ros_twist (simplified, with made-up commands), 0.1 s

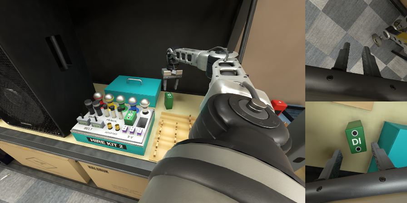R 331 -680 973, 0 0 -100, 74 68 1, 59. L 262 421 1051, 19 -18 -97, -69 -73 0, 26. Base. Head -58 37. Camera 86 -74 1341, 42 -68 -60, -85 -53 0

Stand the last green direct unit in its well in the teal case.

right_twist: {linear: {x: 0.001, y: 0.006, z: -0.056}, angular: {x: 0.00, y: 0.00, z: -0.04}}
right_gripper: {position: 0.059}
left_twist: {linear: {x: 0.000, y: 0.000, z: 0.000}, angular: {x: 0.00, y: 0.00, z: 0.00}}
left_gripper: {position: 0.026}
cmd_vel: {linear: {x: 0.000, y: 0.000}, angular: {z: 0.00}}
head: {pan: 0.00, tilt: 0.00}
